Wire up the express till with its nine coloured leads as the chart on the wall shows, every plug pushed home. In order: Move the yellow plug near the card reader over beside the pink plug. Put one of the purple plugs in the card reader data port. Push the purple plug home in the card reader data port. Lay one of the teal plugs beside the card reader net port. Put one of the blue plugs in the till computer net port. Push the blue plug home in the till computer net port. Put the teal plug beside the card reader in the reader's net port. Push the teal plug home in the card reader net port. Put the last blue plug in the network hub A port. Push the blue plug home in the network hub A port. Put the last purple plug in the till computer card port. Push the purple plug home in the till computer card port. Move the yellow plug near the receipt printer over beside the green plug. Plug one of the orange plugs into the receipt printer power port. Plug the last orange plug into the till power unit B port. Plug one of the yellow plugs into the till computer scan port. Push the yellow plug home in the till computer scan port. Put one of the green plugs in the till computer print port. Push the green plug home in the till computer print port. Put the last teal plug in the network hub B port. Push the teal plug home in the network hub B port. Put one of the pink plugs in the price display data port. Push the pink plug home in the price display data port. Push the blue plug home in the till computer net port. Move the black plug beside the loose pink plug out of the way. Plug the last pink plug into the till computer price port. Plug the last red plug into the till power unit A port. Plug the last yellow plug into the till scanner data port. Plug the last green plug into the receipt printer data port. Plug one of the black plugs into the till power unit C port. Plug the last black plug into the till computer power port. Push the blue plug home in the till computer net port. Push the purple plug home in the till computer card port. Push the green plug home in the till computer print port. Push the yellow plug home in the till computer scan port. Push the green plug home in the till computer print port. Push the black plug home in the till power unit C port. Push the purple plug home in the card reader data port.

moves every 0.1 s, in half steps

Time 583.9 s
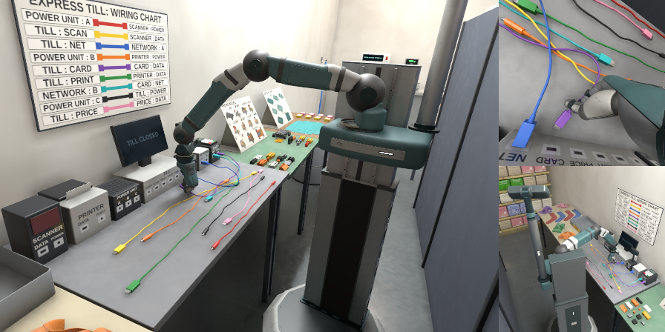C521 R442632527458580543556560443000t542547620i521546621m505537570e508511506

R497472495500504500500t509501497
R495470489500508500500t510500497
R490466484500514500500t510499497
R489466480500518500500
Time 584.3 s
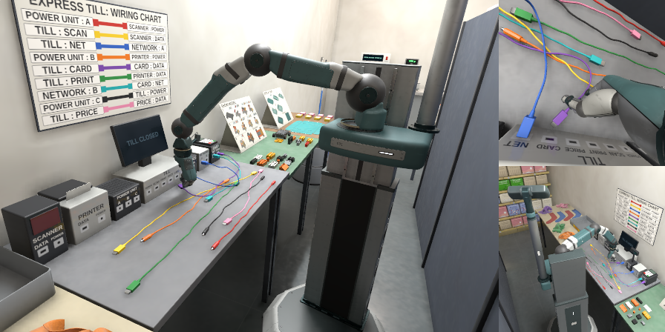C521 R441626526459580544554560441000t552548617i521547621m505537570e508507505

R489468480500518500500
R489472482500516500500
R493484489500510500500
hold
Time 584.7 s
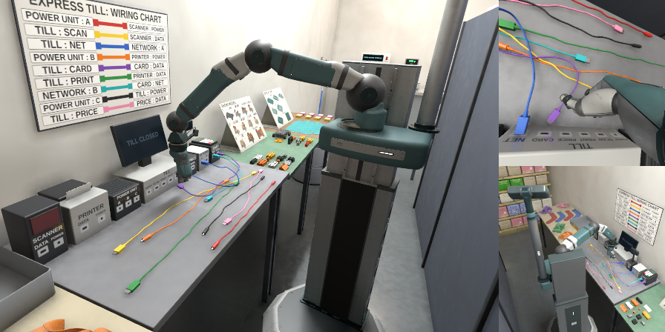C521 R439620522465580549546560435000t556547616i521547621m505537570e509504503

hold
hold
Rt498506497i500498498
hold
Rt498505498
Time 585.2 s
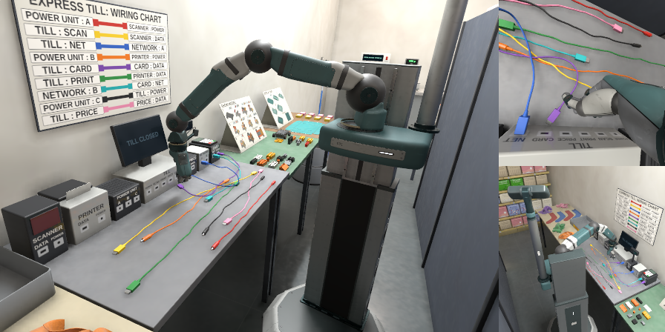C521 R439620522465580549546560435000t554551614i521546620m505537570e509505503

hold
hold
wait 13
R491510515
R482524527
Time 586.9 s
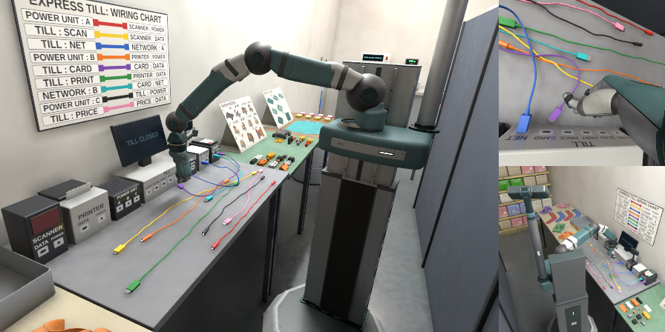C521 R438620523465580549545560435000t554553613i521545619m505537570e508506503

R476534537
R473536540
R480534534
R487532522
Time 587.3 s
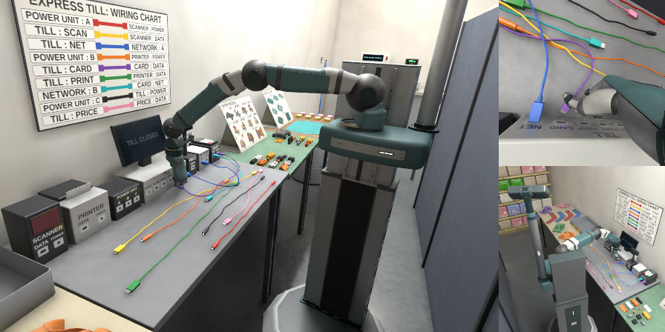C521 R433628531466580549546560434000t554553613i521545619m505537570e507519507

R493530512
R497526505
hold
R500504500
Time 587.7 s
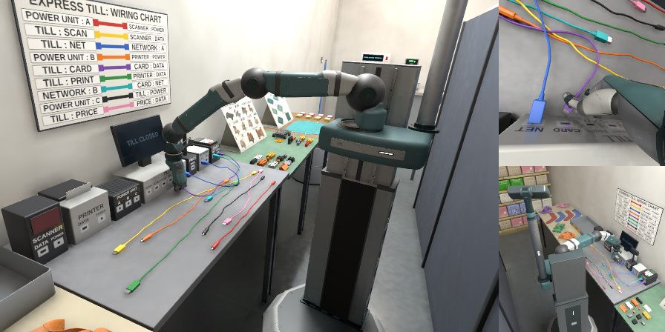C521 R432633533465580549546560435000t554553613i521545619m505537570e507525508

Rt499500499i500500501
Rt499499498
Rt500498500i500498500
R502500501
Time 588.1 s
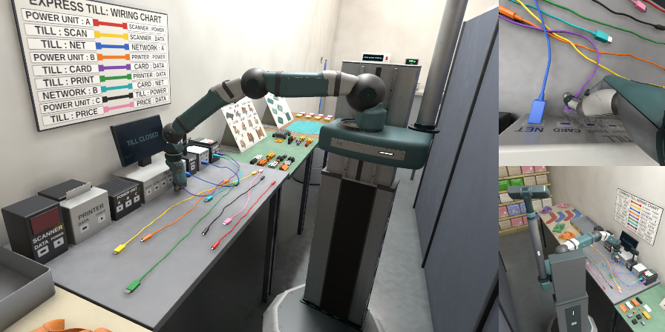C521 R432633533465580549546560435000t553552612i521545620m505537570e507525508

R505502503t500499500
Ri500501500
hold
Rt500502499
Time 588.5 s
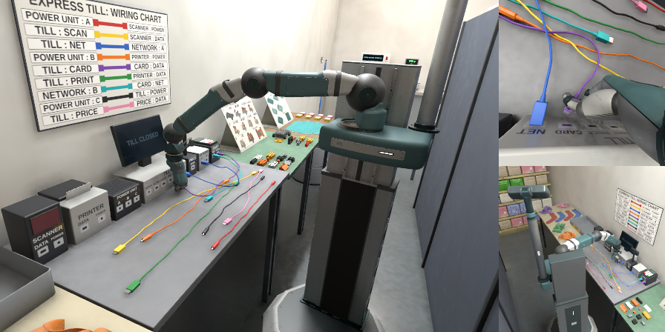C521 R433633533465580549546560435000t554551612i521544619m505537570e507525508

Rt499505498i500502500
Rt495506499
hold
Rt495505500i500502501
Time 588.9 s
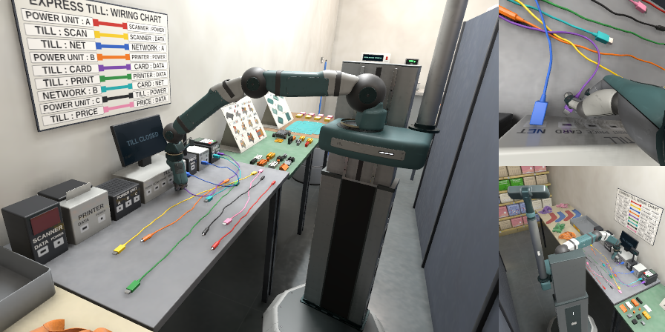C521 R433633533465580549546560435000t552554611i520546619m505537570e507525508

Ri500499500
Rt498502500i500498500
Rt498499501i500498500
Rt499497502i500498500
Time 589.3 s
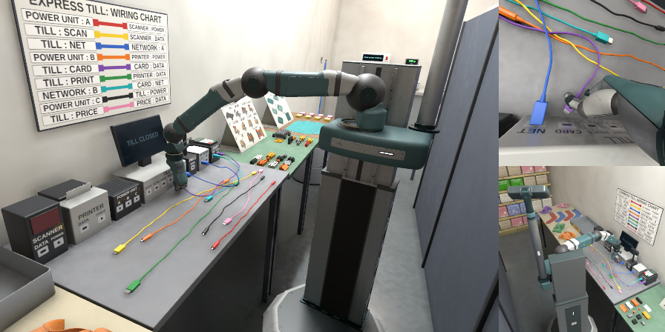C521 R433633533465580549546560435000t552554612i520545620m505537570e507525508

hold
Rt499497501i500499499
Rt498497501i500502500
Rt498498501i500502500
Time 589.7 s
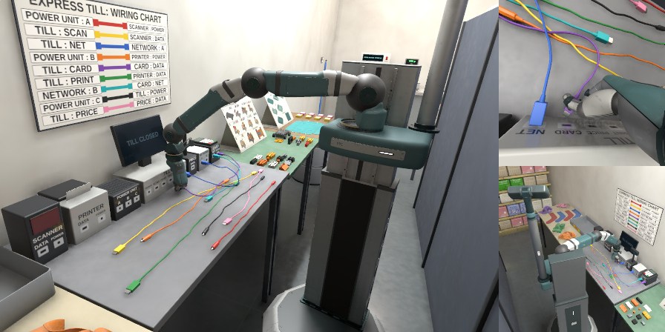C521 R433633533465580549546560435000t552550613i520544619m505537570e507525508

Rt498500501
Rt498503500i500502501
R500498500t498505499
R503490495
R506480492
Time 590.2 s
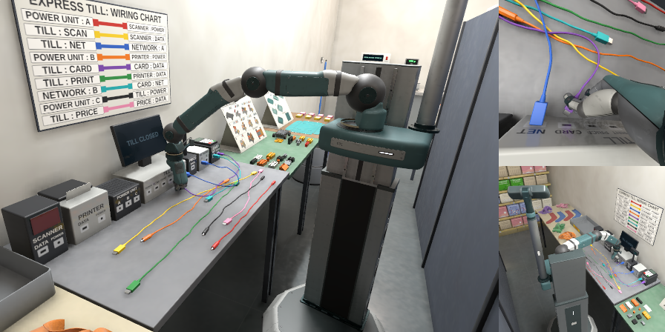C521 R433633533465580549546560435000t551553612i520546620m505537570e507524508

R504472493
R501472498
R502482500
hold
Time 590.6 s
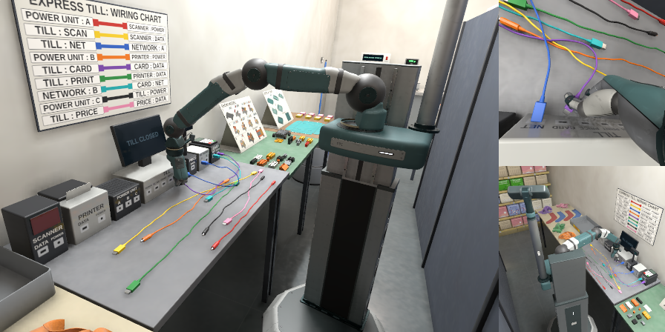C521 R434627532465580549545560435000t551554612i520547620m505537570e507518508

hold
hold
R508482506500492500500
R516466513500484500500
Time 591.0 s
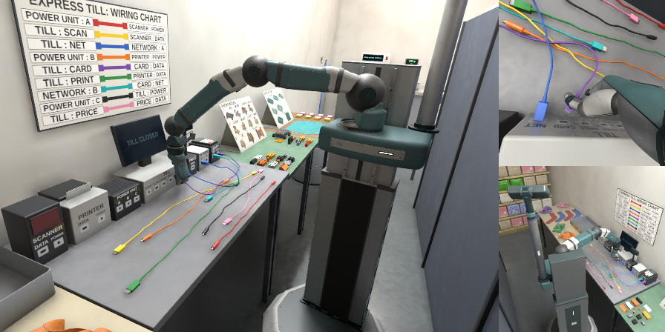C521 R434626532464580549547560436000t551554612i520547620m505537570e507516508

R519458518500480500500
R519464518500476502500
R516478523500472502500
R516492529500468502500
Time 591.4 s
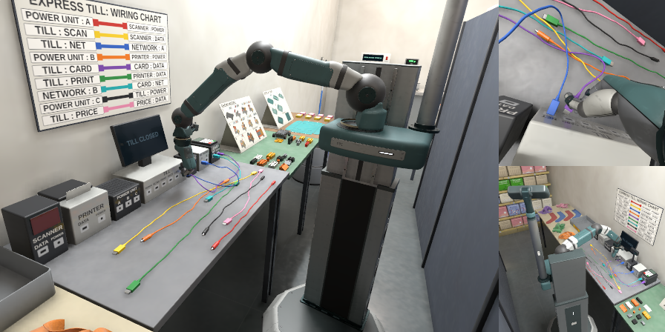C521 R438619537454579541558562447000t551554612i520547620m505537570e510505510

R515500533502466501500
R513502534502466501500
R506506525502476500500
R500510515500488500500
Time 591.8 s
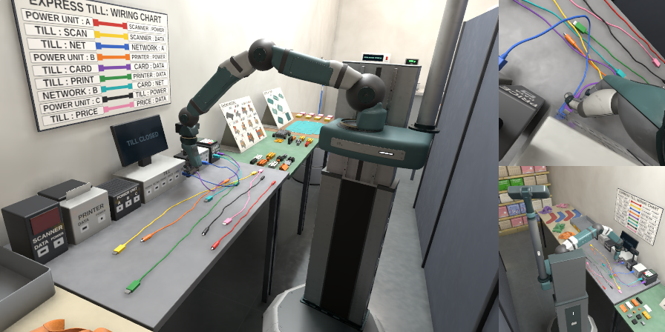C521 R440619542446578531567562460000t551554612i520547620m505537570e512503514

R498510507500496500500
hold
hold
hold
Rt497497502i500497499
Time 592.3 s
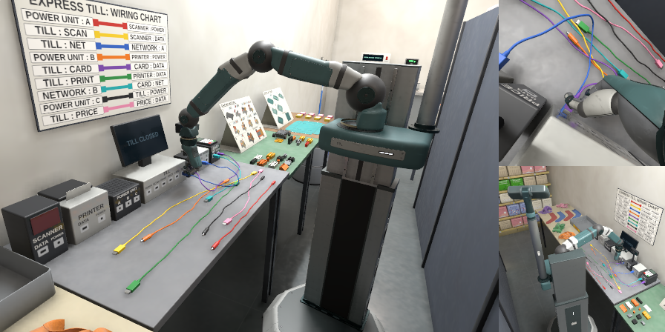C521 R439621543445578530568562462000t551554612i520547620m505537570e511505515

hold
Rt498497502
Rt498498501i500498499
Ri500500499
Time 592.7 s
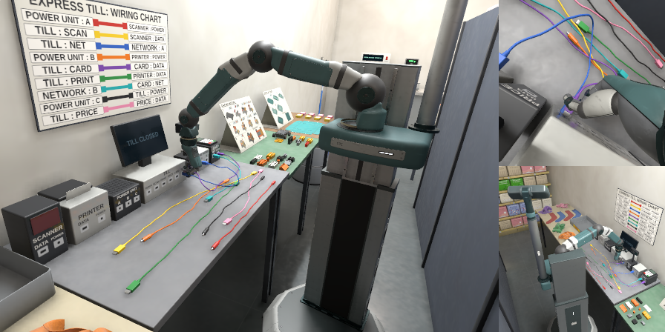C521 R439621543445578530568562461000t551551614i520544619m505537570e511505515

Ri500502500
hold
hold
hold
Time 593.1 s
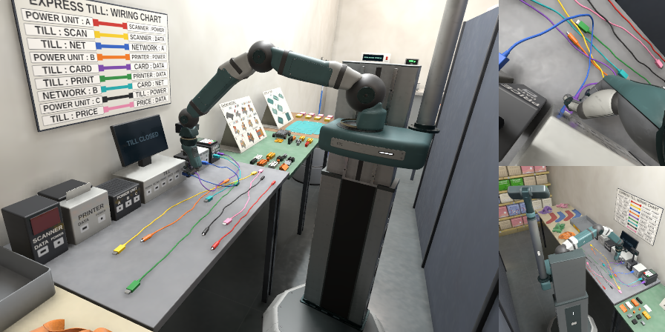C521 R439621543445578530568562461000t551550613i520545619m505537570e511505515

R500502500500502502500
R500504502500506502500
R500506502500508502500
R500508502500506500500
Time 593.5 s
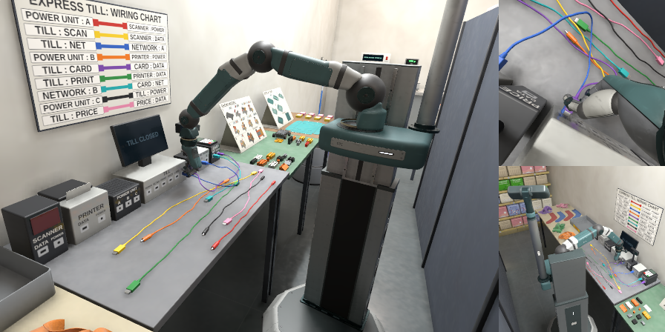C521 R439621543445577532566563459000t551550613i520545619m505537570e511505515

R500508500500504500500
R500506500
R500506500
R500508500
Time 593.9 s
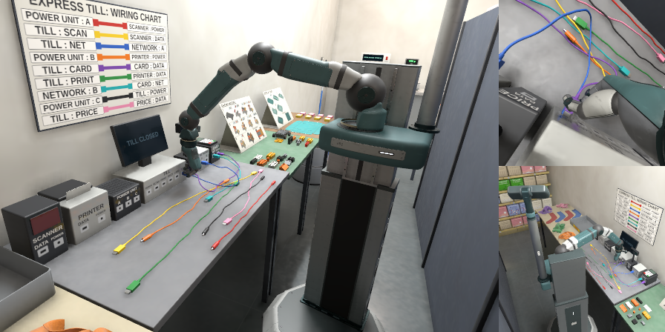C521 R439622544446577533565563458000t551549614i520544618m505537570e511506515

R500510500
R498510500
hold
hold
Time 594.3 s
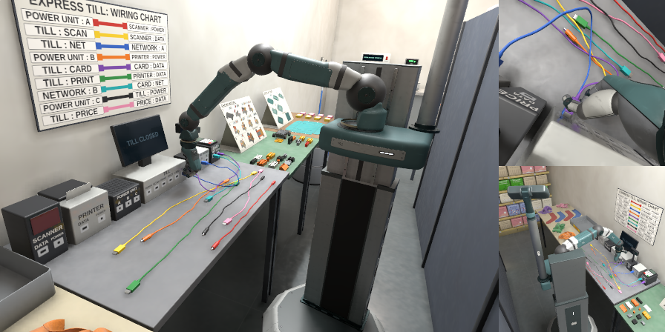C521 R439623544446577533565563458000t551548614i520543618m505537570e511507515

hold
R501500498
R504496493
R501496481500498498500
R497494470t498502500
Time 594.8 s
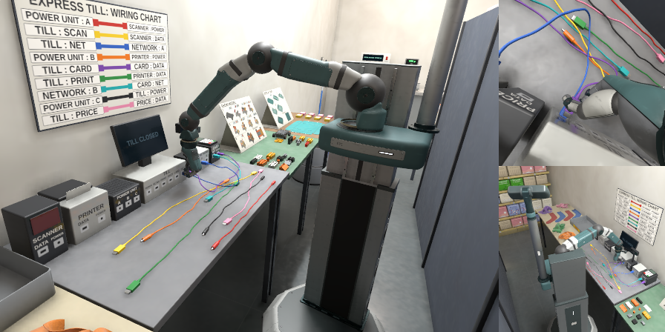C521 R440623542446578533566563458000t551549614i520545619m505537570e511506514

R493496465499498496500t498503500i500499500
R493498463499496496500
R494502468t498503500i500499500
R494506477500498498500
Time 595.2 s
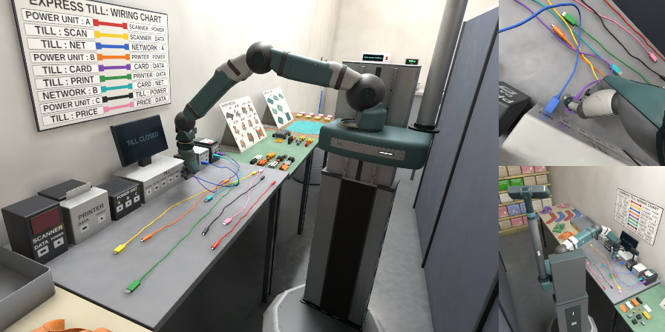C521 R438622534447579531568561459000t551550614i520546620m505537570e510506510

R493514489t498503500
R494520500i501500500
R496514501
hold
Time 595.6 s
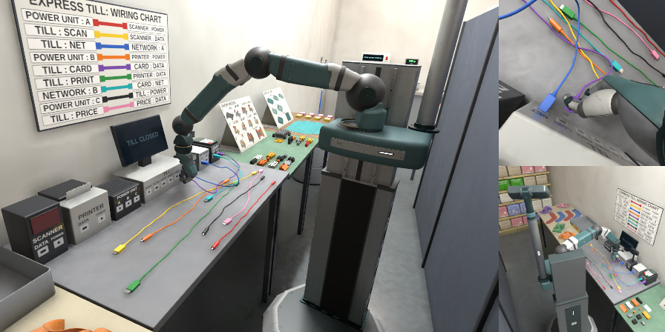C521 R437626533448580531568560459000t552550614i521546620m505537570e509510510

hold
hold
hold
R500500500500502498500
hold
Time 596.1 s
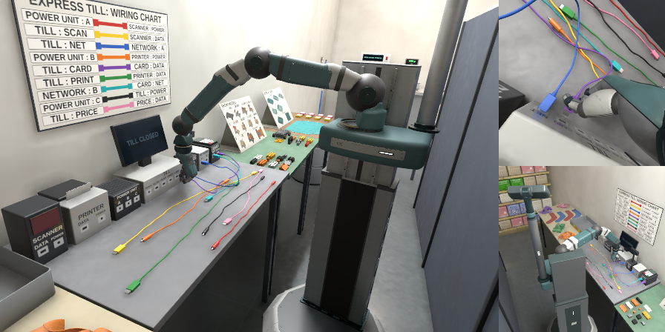C521 R437626533448580531568560459000t552550614i521547620m505537570e509510510

hold
hold
Rt489504502
hold
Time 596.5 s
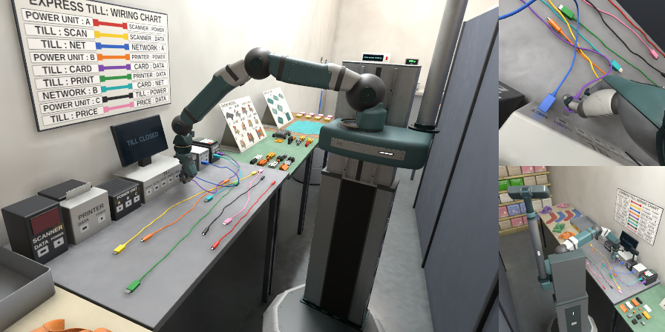C521 R437626533449580531568560458000t551550615i521547620m505537570e509510510

hold
Rt491503501
Rt492501502
Rt492500502
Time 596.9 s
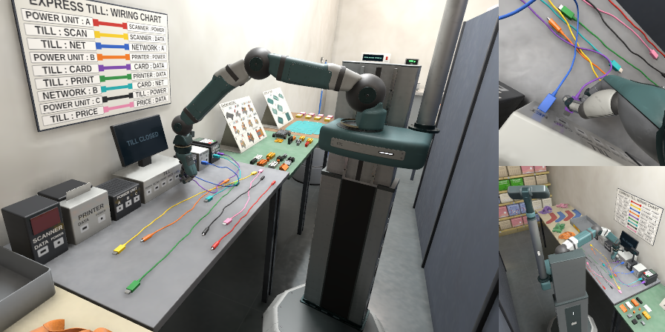C521 R437626533449580531568560458000t550549616i521548621m505537570e509510510

hold
hold
hold
Rt486508500
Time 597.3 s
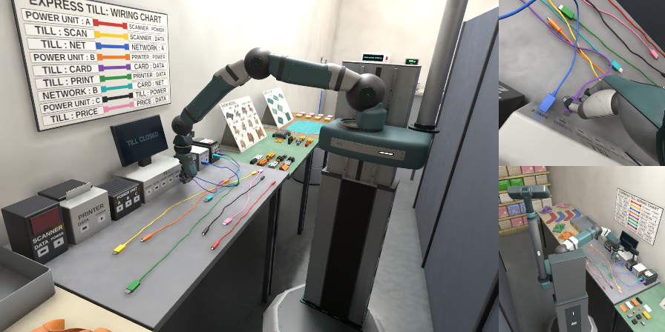C521 R437626533449580531568560458000t550548616i521548621m505537570e509510510

Rt486510499
Rt486510499
Rt487510499
hold
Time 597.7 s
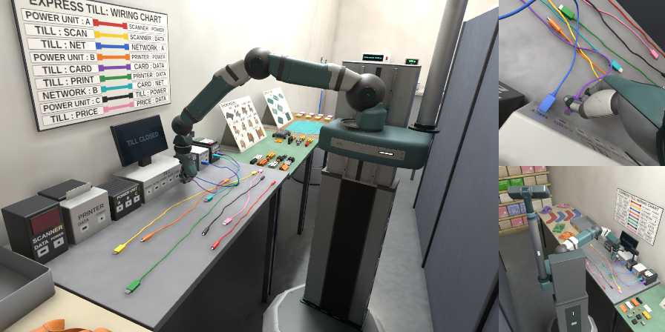C521 R437626533449580531568560458000t549550615i521550622m505537570e509510510

Rt488507500
Rt490498504i499491495
Rt487494506i498486492
Rt485492507
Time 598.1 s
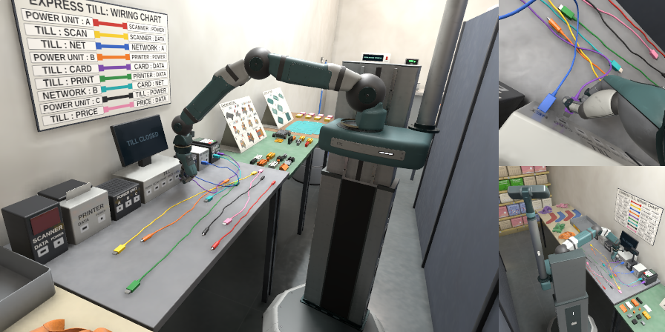C521 R437626533449580531568560458000t549545618i521544618m505537570e509510510

Rt483495506i499486491
Rt483502503i499491493
Rt484511499i500500499
hold
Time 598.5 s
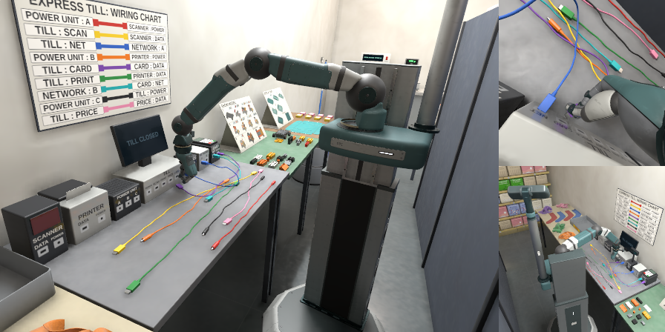C521 R437626533449580531568560458000t535545621i519534611m505537570e509510510

Ri501510507
hold
hold
R511496495
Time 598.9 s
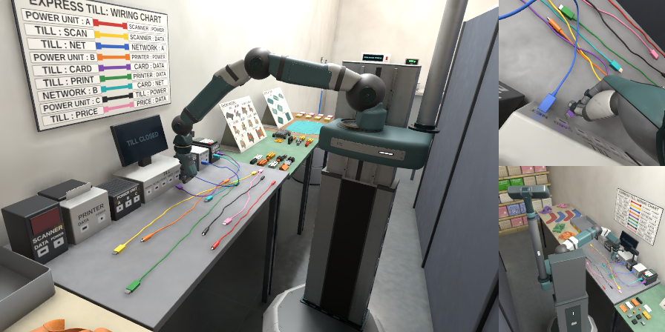C521 R437626533449580531568560458000t534550619i520540616m505537570e509510510

R520490491500502500500
R516488488500510500500
R503490487500520500500
R490488484500532500500
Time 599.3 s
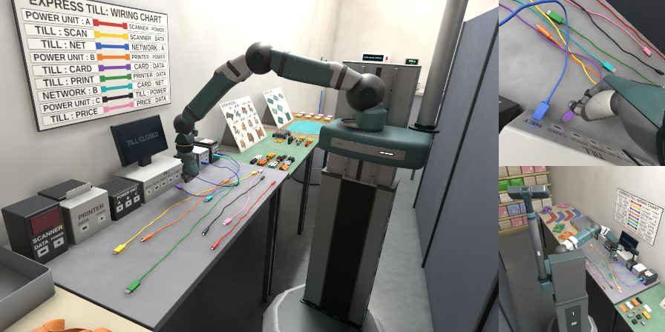C521 R440623531452580537563560451000t534550619i520541616m505537570e509506508

R483488482500540500500
R483488482500542500500
R482486484500544500500
R484488485500540500500
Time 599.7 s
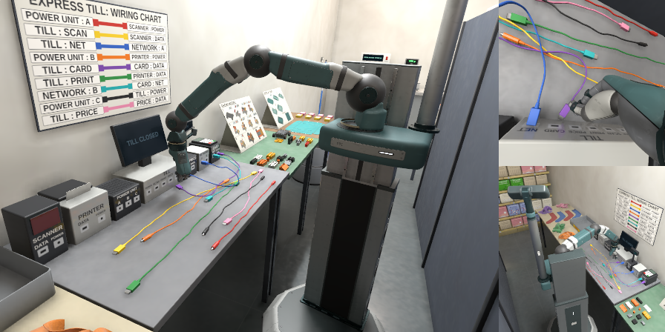C521 R436621527466580550545560434000t534550619i520541616m505537570e508508506

R486492487500532500500
R492494492500518500500
R497498497500506500500
hold
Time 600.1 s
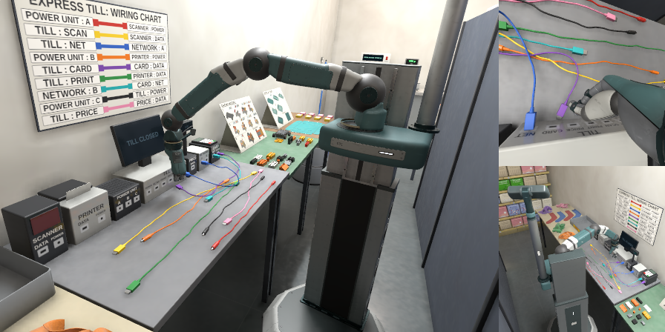C521 R435620526472580553537560429000t534550619i520541616m505537570e508510504

hold
Rt504502498i500504503
Rt510502497
hold
Rt509501498
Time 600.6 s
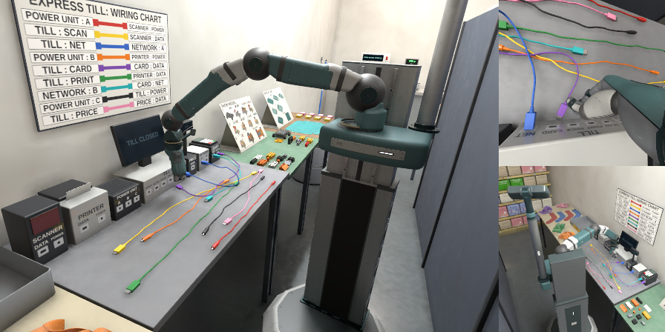C521 R435620526472580553537560429000t543552617i520545619m505537570e508510504

Rt508501498
Rt509501497
Rt507501497
hold
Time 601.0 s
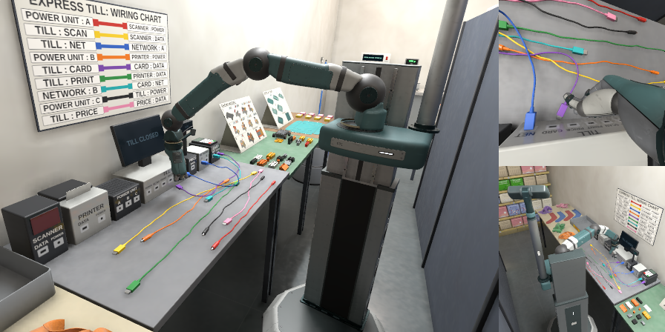C521 R435620526472580553537560429000t552553614i520545619m505537570e508510504

hold
Rt500504498
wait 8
R493520512500484500500
R487540522500468500500
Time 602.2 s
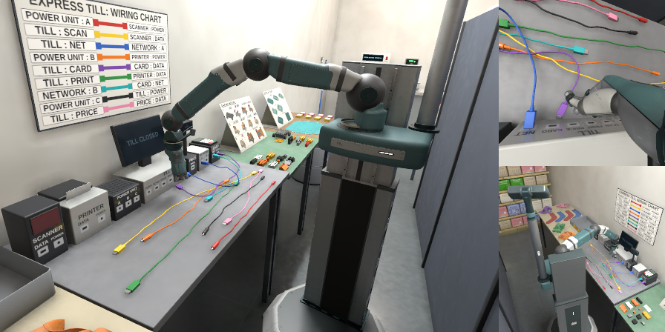C521 R435620526471580553538560430000t553557611i520545619m505537570e507512505

R485548524500464500500
R486544518500470500500
R492538510500482502500
R497530503
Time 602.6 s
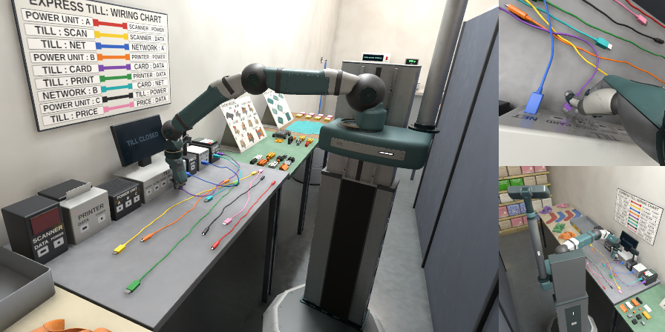C521 R432630530460580545554560440000t553557611i520545619m505537570e507522507

R500518500
R500506500500500500500
Rt499499499i501501501
Rt499497499i501502501
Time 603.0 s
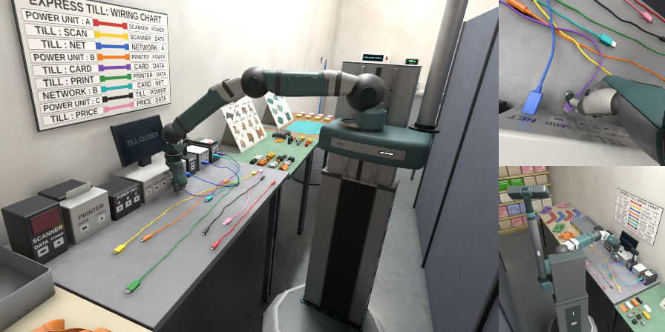C521 R431633531459580544554560441000t553556611i520545619m505537570e507525507

Rt500496501
R502502501t500498501
R505502503t500499500
hold
